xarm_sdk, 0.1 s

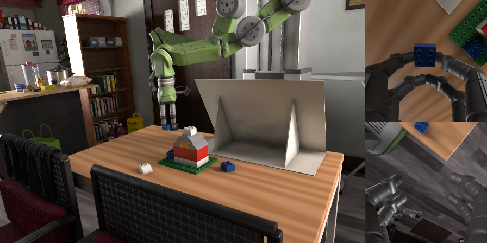R 174 -461 190, 0 0 -100, 75 -66 0, 68, tips 18 -42 146, 18 42 147, -18 42 147, -18 -42 147. L 390 -158 95, -1 0 -100, 65 76 -1, 24, tips 19 18 146, 18 -23 146, -18 -5 141, -18 5 141. Base. Camera 991 600 358, -64 -72 -25, -74 67 -6
right.set_servo_cartesian([173.6, -461.0, 189.8, -179.9, 0.1, 48.6])
right.set_gripper_position(457)
right.move_thumb(18.0, -42.0, 146.3)
right.move_index(18.4, 41.8, 146.8)
right.move_middle(-18.4, 41.7, 146.6)
right.move_ring(-18.4, -41.6, 146.5)
left.set_servo_cartesian([389.5, -158.4, 95.2, -179.7, -0.1, 139.3])
left.set_gripper_position(165)
left.move_thumb(18.9, 18.0, 146.3)
left.move_index(18.4, -22.5, 146.1)
left.move_middle(-18.4, -4.9, 140.8)
left.move_ring(-18.4, 4.7, 140.8)
base.move(0.0, 0.0, 0.0)

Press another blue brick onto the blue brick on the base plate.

right.set_servo_cartesian([173.6, -461.1, 189.7, -179.9, 0.1, 48.6])
right.set_gripper_position(458)
right.move_thumb(18.0, -42.1, 146.3)
right.move_index(18.4, 41.5, 146.8)
right.move_middle(-18.4, 41.4, 146.4)
right.move_ring(-18.4, -41.9, 146.5)
left.set_servo_cartesian([416.3, -133.3, 95.4, -179.7, -0.2, 124.8])
left.set_gripper_position(68)
left.move_thumb(18.8, -14.8, 128.3)
left.move_index(18.4, 24.3, 117.4)
left.move_middle(-18.4, 22.8, 121.2)
left.move_ring(-18.4, -23.9, 121.3)
